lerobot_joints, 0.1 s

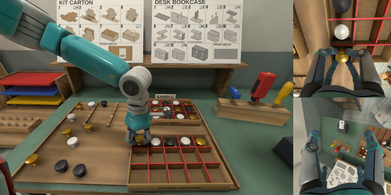R joints 128 21 -92 57 -71 105 147, 496 -43 569, 24 -34 -91, 4 94 -34, 126, tips 0 -73 123, 72 0 123, 0 72 123, -72 0 123. L joints 50 53 -83 107 -120 67 -27, 359 244 60, 0 -1 -100, -13 -99 1, 29, tips 0 21 123, 22 0 123, 0 -21 124, -21 0 123. Torso joints 590. Base. Head 37 32. Camera 148 54 405, 68 51 -53, 60 -80 0
{"right_j1.pos": 128.0, "right_j2.pos": 20.9, "right_j3.pos": -92.2, "right_j4.pos": 57.3, "right_j5.pos": -71.4, "right_j6.pos": 104.9, "right_j7.pos": 146.6, "right_grip.pos": 100, "right_thumb_x.pos": 0.0, "right_thumb_y.pos": -72.6, "right_thumb_z.pos": 123.2, "right_index_x.pos": 72.4, "right_index_y.pos": 0.0, "right_index_z.pos": 123.3, "right_middle_x.pos": 0.0, "right_middle_y.pos": 72.4, "right_middle_z.pos": 123.3, "right_ring_x.pos": -72.4, "right_ring_y.pos": 0.0, "right_ring_z.pos": 123.3, "left_j1.pos": 50.1, "left_j2.pos": 52.9, "left_j3.pos": -82.9, "left_j4.pos": 107.3, "left_j5.pos": -119.9, "left_j6.pos": 66.8, "left_j7.pos": -27.5, "left_grip.pos": 23, "left_thumb_x.pos": 0.0, "left_thumb_y.pos": 20.9, "left_thumb_z.pos": 123.5, "left_index_x.pos": 21.7, "left_index_y.pos": 0.0, "left_index_z.pos": 123.2, "left_middle_x.pos": 0.0, "left_middle_y.pos": -21.3, "left_middle_z.pos": 124.0, "left_ring_x.pos": -21.1, "left_ring_y.pos": 0.0, "left_ring_z.pos": 122.9, "t1.pos": 589.6, "forward.pos": 0.0, "left.pos": 0.0, "turn_left.pos": 0.0, "pan.pos": 37.0, "tilt.pos": 32.1}

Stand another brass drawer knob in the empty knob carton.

{"right_j1.pos": 128.0, "right_j2.pos": 20.9, "right_j3.pos": -92.2, "right_j4.pos": 57.3, "right_j5.pos": -71.4, "right_j6.pos": 104.9, "right_j7.pos": 146.7, "right_grip.pos": 100, "right_thumb_x.pos": 0.0, "right_thumb_y.pos": -72.5, "right_thumb_z.pos": 123.2, "right_index_x.pos": 72.3, "right_index_y.pos": 0.0, "right_index_z.pos": 123.3, "right_middle_x.pos": 0.0, "right_middle_y.pos": 72.3, "right_middle_z.pos": 123.3, "right_ring_x.pos": -72.3, "right_ring_y.pos": 0.0, "right_ring_z.pos": 123.3, "left_j1.pos": 49.3, "left_j2.pos": 52.1, "left_j3.pos": -83.4, "left_j4.pos": 105.8, "left_j5.pos": -120.9, "left_j6.pos": 65.9, "left_j7.pos": -27.7, "left_grip.pos": 11, "left_thumb_x.pos": 0.0, "left_thumb_y.pos": 13.6, "left_thumb_z.pos": 120.4, "left_index_x.pos": 12.4, "left_index_y.pos": 0.0, "left_index_z.pos": 119.2, "left_middle_x.pos": 0.0, "left_middle_y.pos": -10.1, "left_middle_z.pos": 119.5, "left_ring_x.pos": -12.6, "left_ring_y.pos": 0.0, "left_ring_z.pos": 119.2, "t1.pos": 589.6, "forward.pos": -0.3, "left.pos": 0.0, "turn_left.pos": 0.0, "pan.pos": 37.0, "tilt.pos": 32.1}
